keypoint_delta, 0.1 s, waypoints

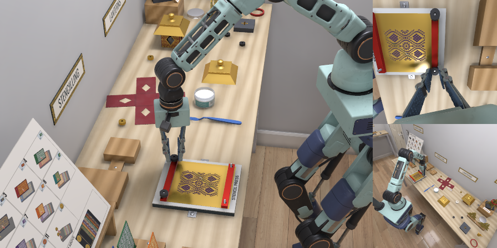R -65 1105 1234, 0 100 -1, -100 0 -9, 22. Base. Camera 1157, -2 63 78, 100 3 0

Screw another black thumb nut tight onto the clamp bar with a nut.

R500502500506500477493500523 B500500500
